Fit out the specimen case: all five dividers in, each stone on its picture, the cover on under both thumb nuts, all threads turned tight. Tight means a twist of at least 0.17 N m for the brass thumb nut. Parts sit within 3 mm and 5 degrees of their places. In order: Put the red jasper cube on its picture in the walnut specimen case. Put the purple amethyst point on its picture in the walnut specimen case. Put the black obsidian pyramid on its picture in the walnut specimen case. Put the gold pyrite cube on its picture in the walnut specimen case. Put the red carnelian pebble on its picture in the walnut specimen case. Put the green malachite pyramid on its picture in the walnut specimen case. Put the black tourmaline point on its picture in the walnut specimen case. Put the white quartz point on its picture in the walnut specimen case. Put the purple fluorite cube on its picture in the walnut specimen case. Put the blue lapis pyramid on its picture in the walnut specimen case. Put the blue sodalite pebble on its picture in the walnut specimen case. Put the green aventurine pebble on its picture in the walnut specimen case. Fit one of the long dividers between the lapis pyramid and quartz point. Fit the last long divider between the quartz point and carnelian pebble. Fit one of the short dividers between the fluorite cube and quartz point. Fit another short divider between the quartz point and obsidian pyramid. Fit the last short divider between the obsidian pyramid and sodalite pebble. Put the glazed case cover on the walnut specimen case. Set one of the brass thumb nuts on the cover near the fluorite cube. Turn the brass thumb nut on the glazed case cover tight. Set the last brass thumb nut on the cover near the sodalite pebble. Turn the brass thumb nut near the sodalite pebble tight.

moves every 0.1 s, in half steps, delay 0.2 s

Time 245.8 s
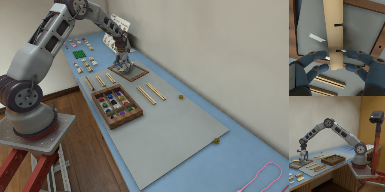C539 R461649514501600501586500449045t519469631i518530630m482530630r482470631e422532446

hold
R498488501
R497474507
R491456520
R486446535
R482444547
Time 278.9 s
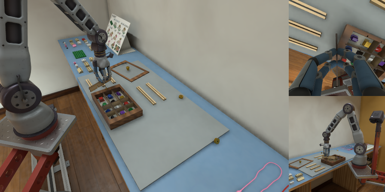C539 R447628443497600499571502430000t518494646i518507646m482506647r482493646e405494399

R540526466497524499500
R523528481497512499500
R512524490
R504514495
R502506499
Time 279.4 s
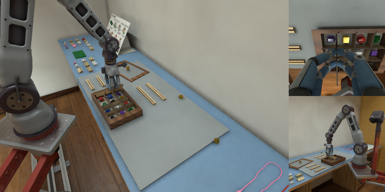C539 R457634435496600498555500416000t518494646i518507646m482506647r482493646e414497400

hold
hold
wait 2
R500500500500502500500
hold
hold
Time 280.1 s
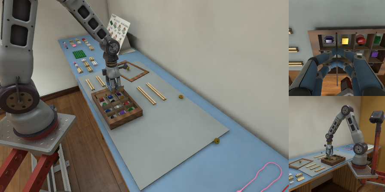C539 R457635435497600498554500416000t518494646i518507646m482506647r482493646e414497400

R500500500502498499500
R501502497i500463472m500461472r500538473
R501506497
R500512500
R501510502499500498500
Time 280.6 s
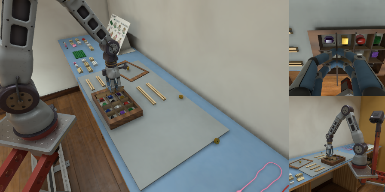C539 R457636434497600499555500416000t518494646i518507646m482506647r482493646e414498400

R501508502501500497500
R500508500502500496500
R499512498504500495500
R499514498504500495500
R499514498502500496500
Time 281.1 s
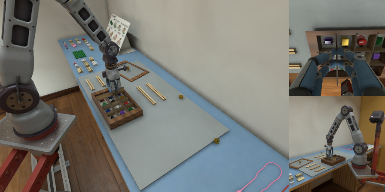C539 R457639435500600500555500416000t518494646i518507646m482506647r482493646e415498401

R500514500
R500514500498500501500
R499508503
hold
R498504501
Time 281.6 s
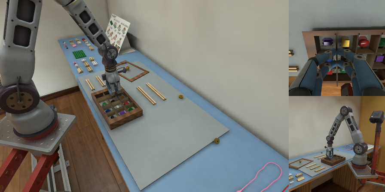C539 R457641435501600500555500416000t518494646i518507646m482506647r482493646e417499402

R499504503
R498506504
hold
R498504504
hold
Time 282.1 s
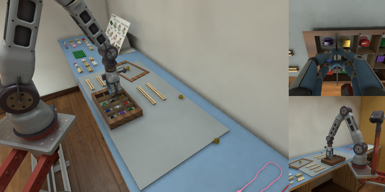C539 R457642435501600500555500416000t518494646i518507646m482506647r482493646e417499403

R498502501502500499500
R500502500
R502502499
R500502500
hold
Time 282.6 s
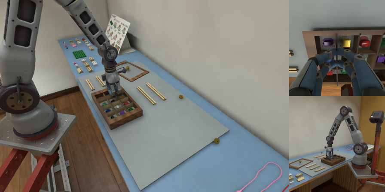C539 R457642435501600501555500416000t518494646i518507646m482506647r482493646e417499403

hold
R500500500
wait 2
R500504500
R500508500498500501500
R501510502
R500510500499500503500
